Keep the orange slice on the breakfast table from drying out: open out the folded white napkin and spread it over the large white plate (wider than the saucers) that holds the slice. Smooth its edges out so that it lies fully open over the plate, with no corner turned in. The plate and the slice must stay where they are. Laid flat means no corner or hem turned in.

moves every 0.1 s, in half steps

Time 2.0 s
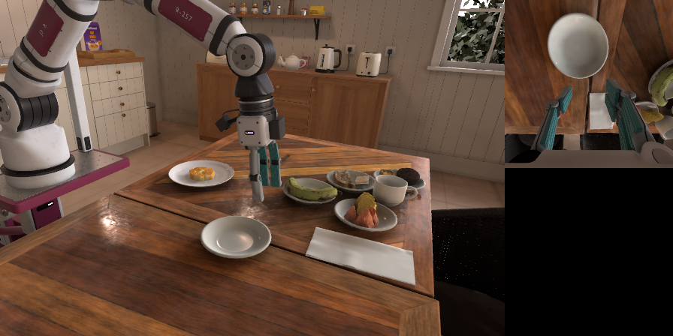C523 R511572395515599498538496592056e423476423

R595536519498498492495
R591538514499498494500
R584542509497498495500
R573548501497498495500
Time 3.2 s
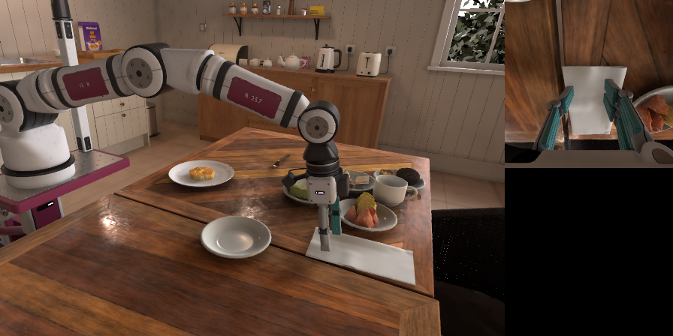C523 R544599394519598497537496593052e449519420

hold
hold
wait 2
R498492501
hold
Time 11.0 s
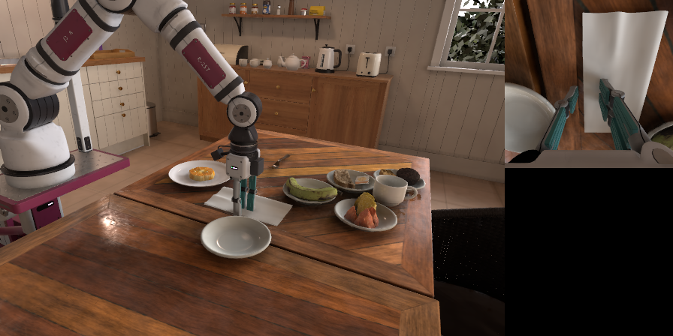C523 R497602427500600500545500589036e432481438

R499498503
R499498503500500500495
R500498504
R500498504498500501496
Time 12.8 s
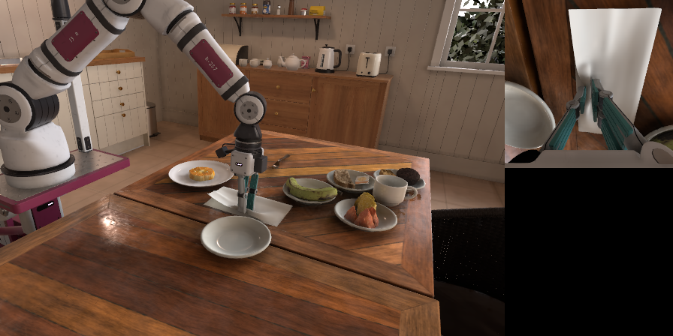C523 R498602430496600493545508589007e434483443

R503496505480500509500
R503496507480500509495
R503496505484500508500
R501498506487500506500
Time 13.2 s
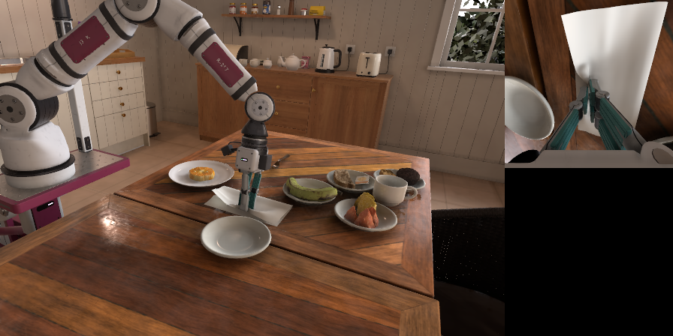C523 R499603431490597480544523587002e437486452

hold
hold
hold
R498494501
R499484503505500497500
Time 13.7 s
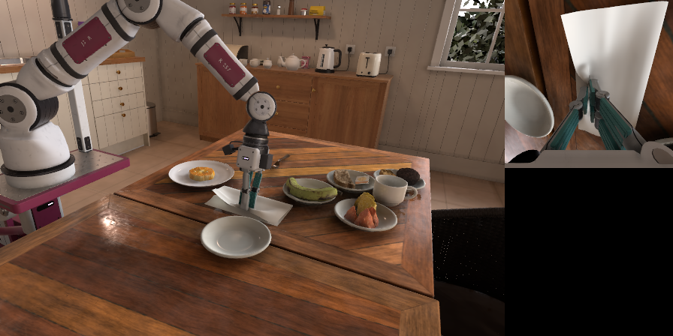C523 R499602432489597479544524587002e438487454

R500472504511500495500
R501462506516500492500
R502456508518500491500
R503454507518500491500
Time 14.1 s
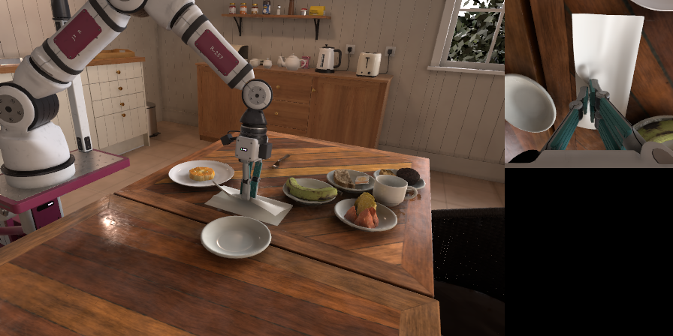C523 R500594433495599490545511589002e433481449

R501456506518498491500
R500464504516498492500
R500472504511500495500
R502484504505500497500
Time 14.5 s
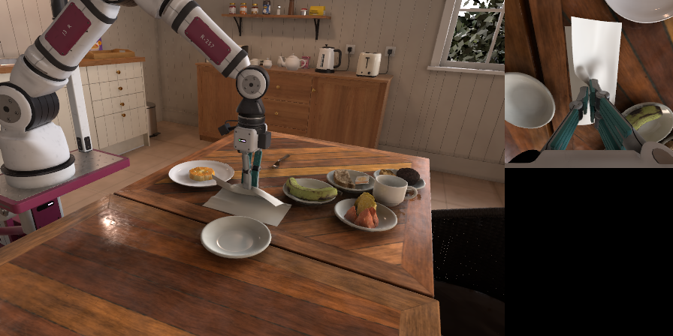C523 R501588435500600499544501590002e428477443

hold
R497496499
hold
hold
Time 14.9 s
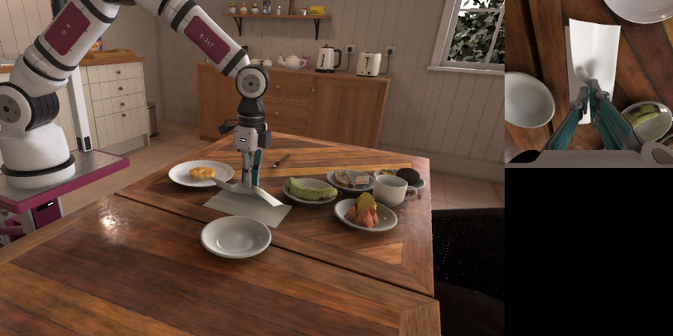C523 R501588434500600500544500590002e428476443

hold
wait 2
R498492501
R496474506
R495452513
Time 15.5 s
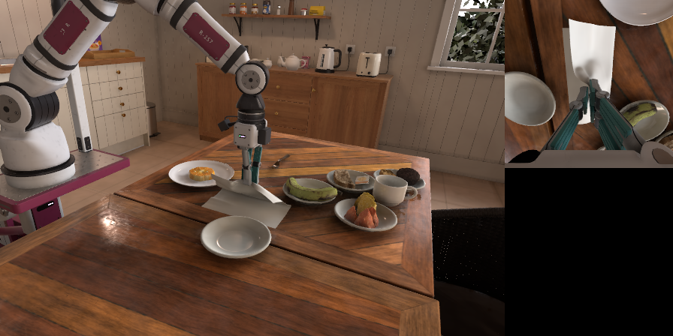C523 R500585435500600500544500590002e427476443

R497428521502500499500
R495412527
R492404530
R489406536502500499500
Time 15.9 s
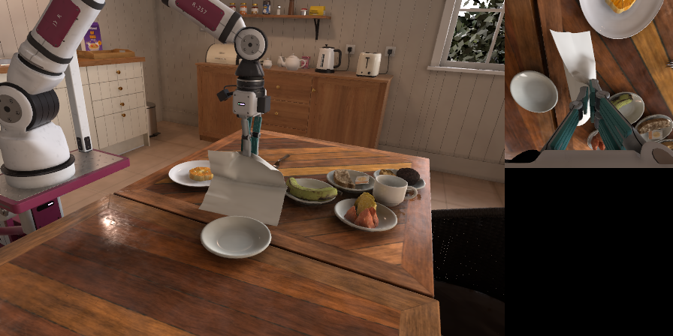C523 R500566441501600500544499590002e420469446

R485408547505500497500
R478414557510500498500
R472422567512500497500
R466430578514500493500
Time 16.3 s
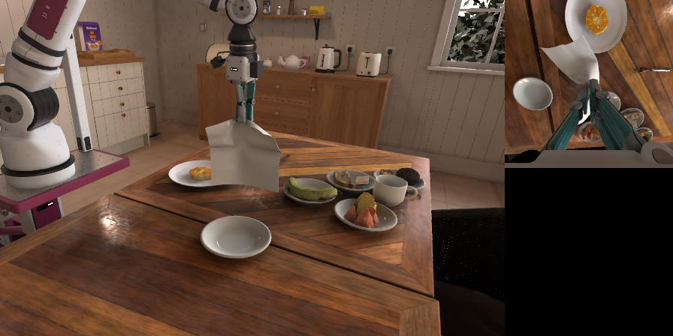C523 R495548455504600507544492589002e409462449

R464444588518500491500
R461456591520500491500
R462472598522500490500
R461484600523500489500
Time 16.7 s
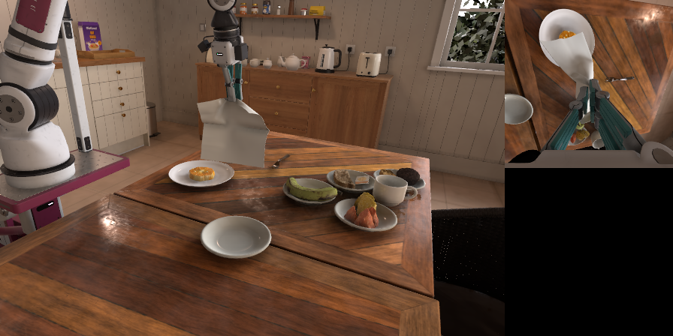C523 R487541476511597522543476587002e397456451

R462494602525500488500
R462498602527500487500
R471504602525500488500
R485510600523500489500
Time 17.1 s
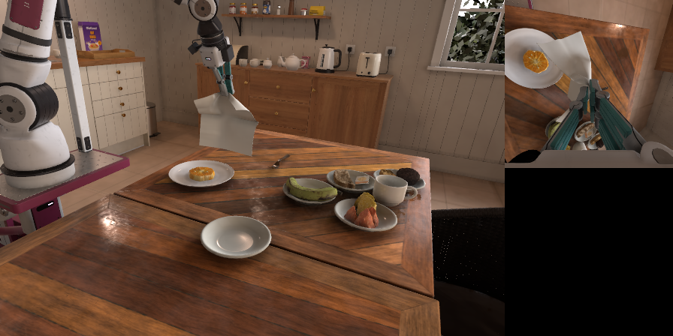C523 R480542498519590539540457581002e389453453

R503516594520500491500
R517522587516500492500
R527526580513500494500
R532524571510500493500
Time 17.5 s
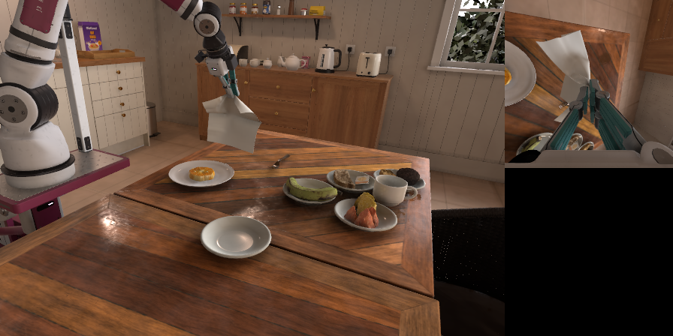C523 R484547517523584548538446575002e396455456

R527518556506500495500
R521512539505500496500
R509506520
R503498505502500499500
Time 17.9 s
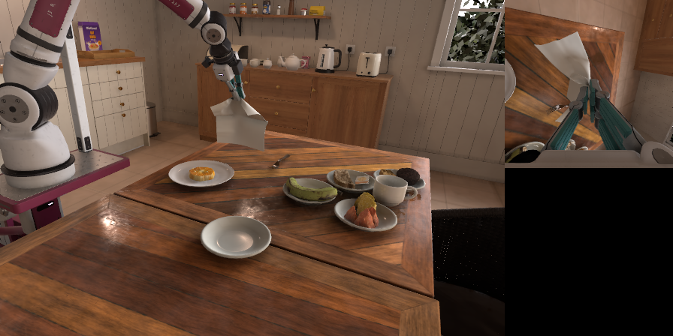C523 R488550525525583550537444574002e402458459

hold
hold
hold
hold
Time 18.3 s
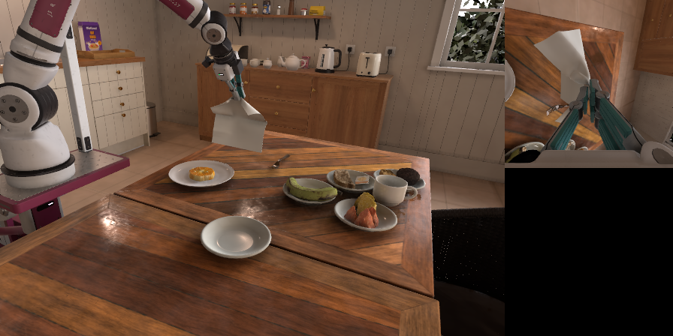C523 R488550524525582551537443574002e402458459

hold
R496498497
hold
hold
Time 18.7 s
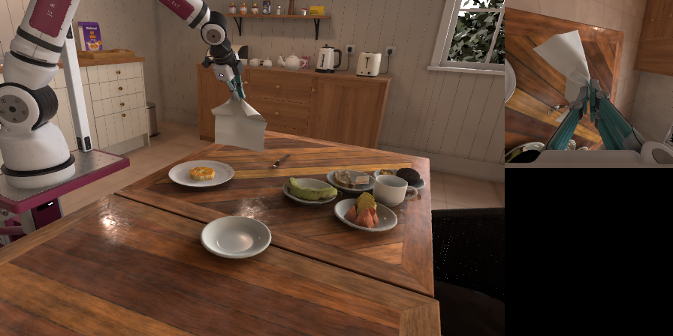C523 R488550524525583551537444574002e402458458

hold
hold
hold
hold
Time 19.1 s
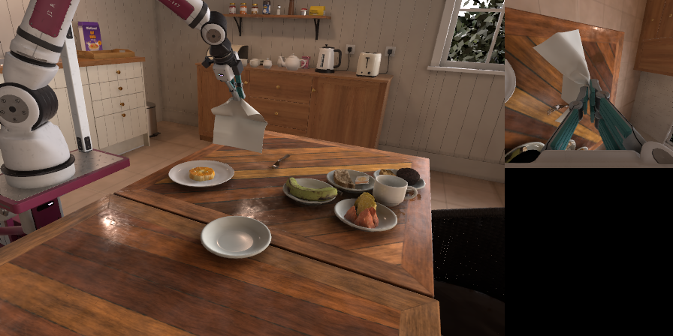C523 R488550524525583551537444574002e402458458

hold
hold
hold
hold
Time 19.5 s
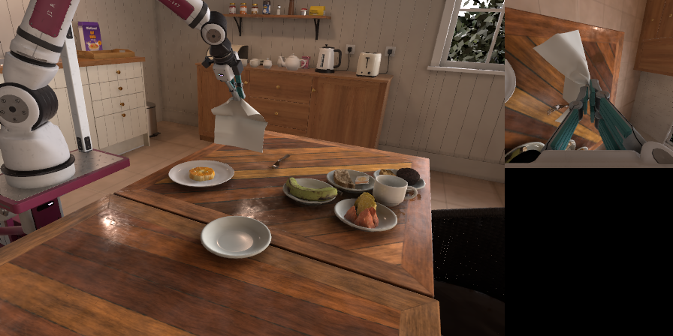C523 R488550524525583551537444574002e402458458

hold
hold
hold
hold
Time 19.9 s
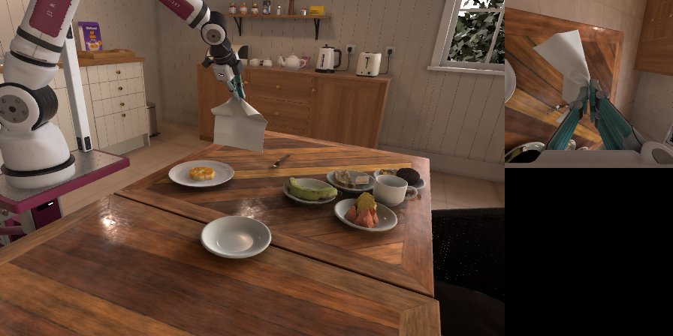C523 R488550524525583551537444574002e402458458

hold
hold
hold
hold
hold
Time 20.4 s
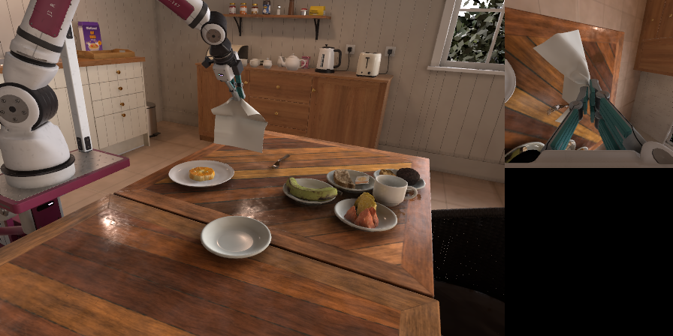C523 R488550524525583551537444574002e402458458

hold
hold
hold
R491512486
R485528474
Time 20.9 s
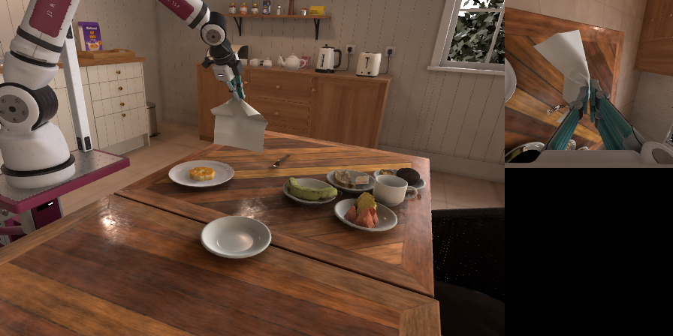C523 R488552523525583550537444574002e402458458

R480532463
R475528457
R471520449
R471512448500498500500
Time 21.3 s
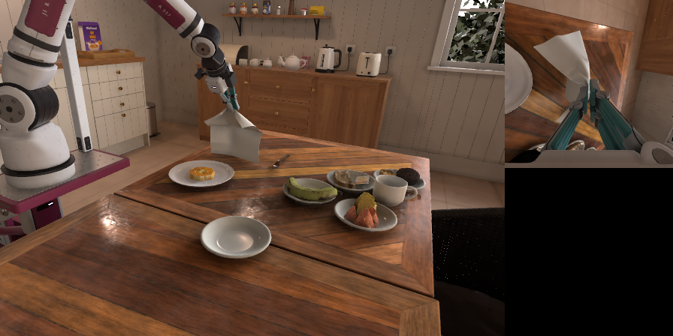C523 R483559514525582551537443574002e401457453

R472508445
R469510444
R469512444
R471514443
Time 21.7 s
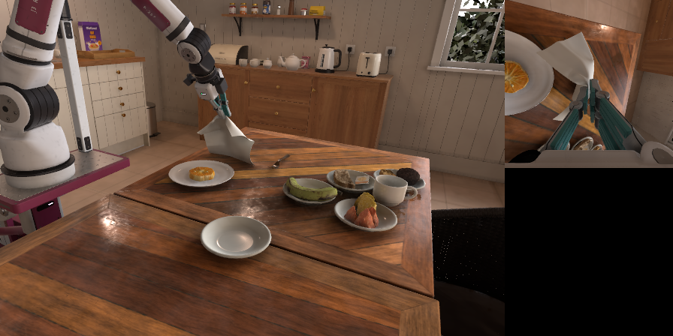C523 R477561502525582551536443574002e396455448

R470516441
R467518440
R468522442
R470524441
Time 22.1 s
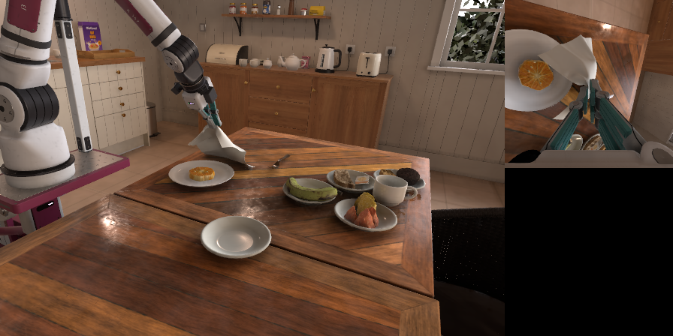C523 R471566489525582551536443574002e393454443

R471528443
R472532445
R472536447
R472536447
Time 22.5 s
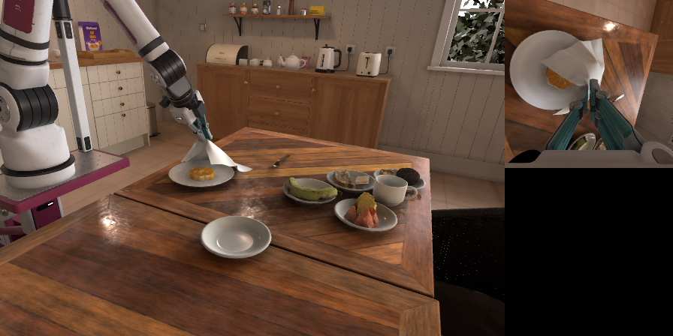C523 R465574477525582551536443574002e394455438

R471536449498500501500
R473538453495500503500
R477540456493500503500
R478540459491500504500
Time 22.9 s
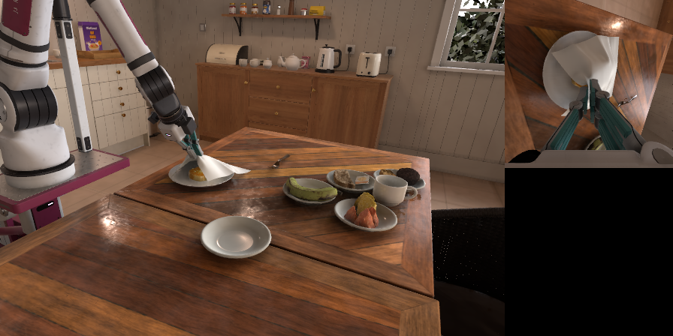C523 R459583466523584549537446576002e397457432

R479540461489500505500
R480538463487500506500
R482536467487500506500
R482532471487500506500
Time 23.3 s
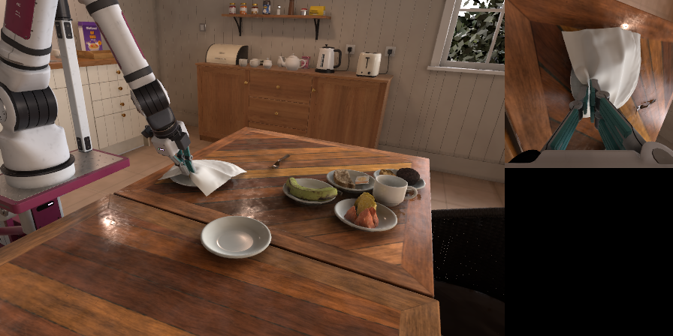C523 R456592458520589542539454580002e401460429

R485528474489500505500
R488522479491502504500
R492512488493502503500
R496502497496500500510
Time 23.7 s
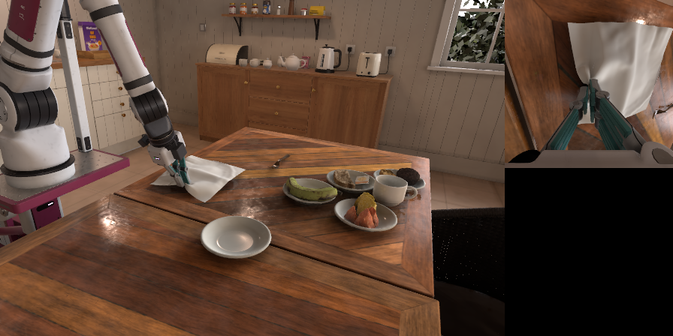C523 R453598453517592535541461582002e404462428

R496498497499500498508
R495498494500500500514
R496498491
R497498493
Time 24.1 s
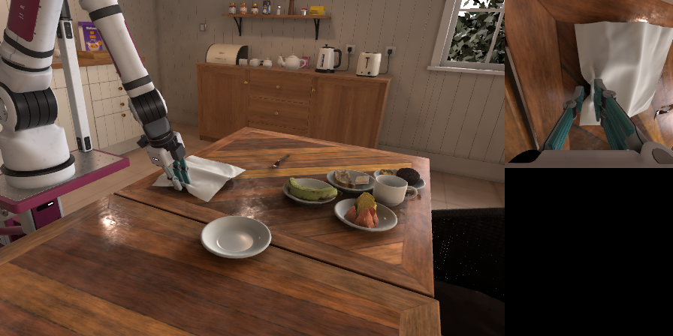C523 R453598452517592535541461583018e404462428

R496498495
R497494499
R496476497
R495460494498500501494
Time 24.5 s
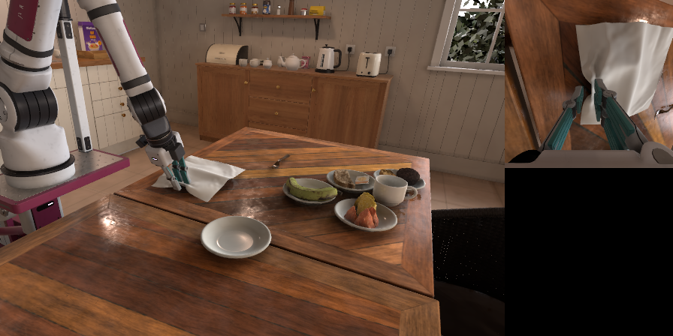C523 R452596451517592535541461583018e403461429

R496468497487500506500
R501484506478500510492
R503494512473500513500
R502494510472500516500
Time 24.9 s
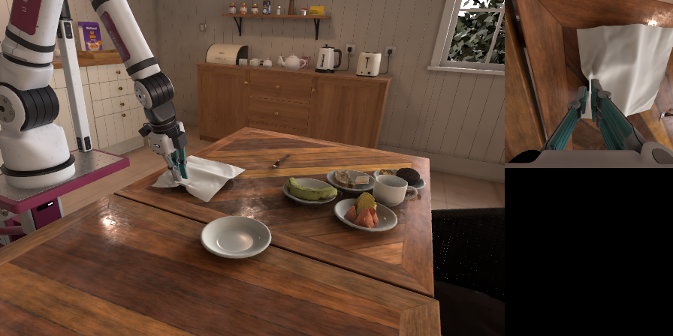C523 R452592452511597522543475587007e400457442

R502494510471500514500
R502496508473500513493
R502496508478500510500
R502496504486500507500
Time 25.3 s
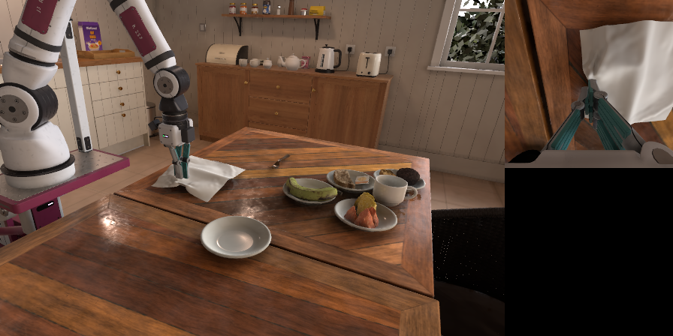C523 R453592454502600504544496590000e402458455

R501496502493500503500
hold
hold
R497498499
hold
